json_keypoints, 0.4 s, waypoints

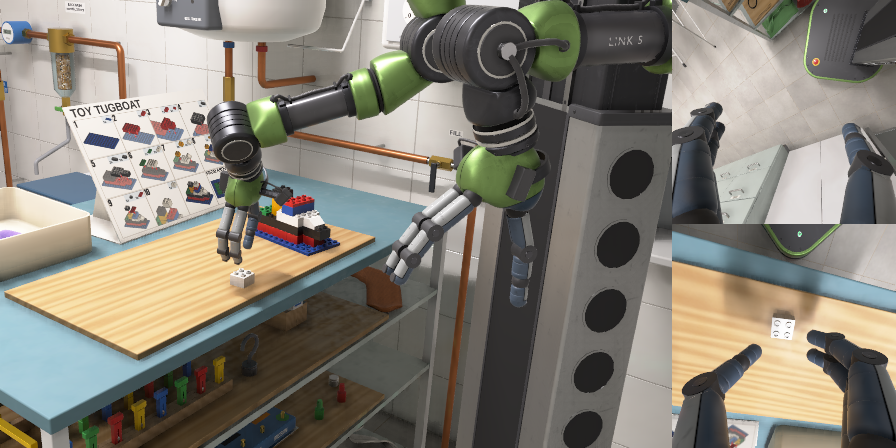R 291 -332 82, 7 -6 -100, 55 84 -1, 49, tips 0 -34 145, 12 33 146, -12 33 147. L 148 222 247, 28 0 -96, -96 0 -28, 126, tips 0 75 145, 12 -74 147, -12 -74 147. Base. Camera 470 819 529, -28 -90 -32, -96 28 5
{"right": {"points": [282.8, -324.3, 201.0, 272.2, -360.8, 82.0, 310.0, -302.7, 81.0], "thumb": [0.0, -33.6, 145.5], "index": [11.5, 33.0, 146.5], "middle": [-11.5, 32.6, 146.8]}, "left": {"points": [115.0, 222.0, 362.6, 78.3, 222.1, 227.0, 218.6, 222.0, 267.7], "thumb": [0.0, 75.2, 145.4], "index": [11.5, -74.1, 146.5], "middle": [-11.5, -74.1, 146.5]}, "base": [0.0, 0.0, 0.000]}

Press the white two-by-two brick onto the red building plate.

{"right": {"points": [290.8, -332.8, 204.3, 273.4, -362.9, 84.4, 307.7, -302.5, 84.3], "thumb": [0.0, -33.8, 145.5], "index": [11.5, 33.4, 146.4], "middle": [-11.5, 32.7, 146.7]}, "left": {"points": [114.3, 221.6, 362.7, 77.5, 221.7, 227.1, 217.9, 221.6, 267.8]}, "base": [0.1, -0.1, 0.000]}
